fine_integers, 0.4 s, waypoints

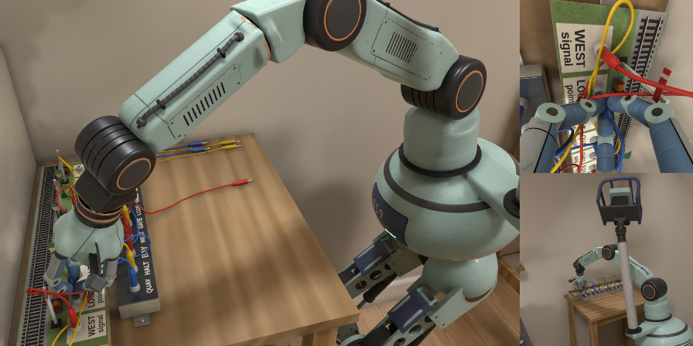R 673 170 72, 38 -15 -91, 82 -41 41, 7, tips 0 -10 145, 10 4 146, -12 6 146. Base. Camera 557 744 612, -24 -80 -55, -96 29 0
67348,17000,7219,23636,14702,3503,687,0,-1019,14503,1019,402,14589,-1190,561,14554,0,0,0

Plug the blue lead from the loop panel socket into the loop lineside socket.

67482,16751,8819,25908,14141,1666,1878,0,-1727,14701,1477,859,14685,-1475,870,14648,25,-45,-3
